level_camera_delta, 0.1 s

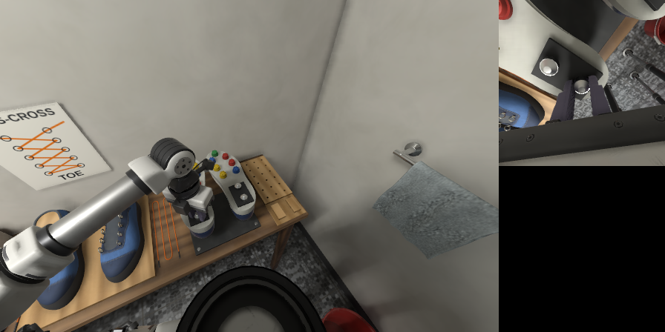R -149 465 257, 0 100 0, 96 0 -30, 21. Base. Camera 639, 0 72 70, 100 0 0

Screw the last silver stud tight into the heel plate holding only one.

R500500500500500500515 B500500500
